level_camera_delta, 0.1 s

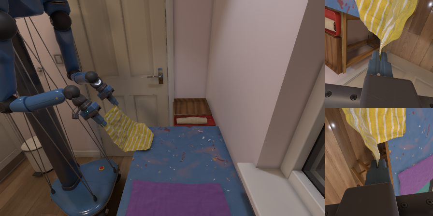R -343 507 763, 53 84 -3, 84 -53 -5, 2. L -332 507 998, 54 84 -3, -84 54 4, 2. Base. Camera 1504, -2 48 87, 100 5 0

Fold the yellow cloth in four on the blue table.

R503501500500500501501 L503501500500500501501 B500500500
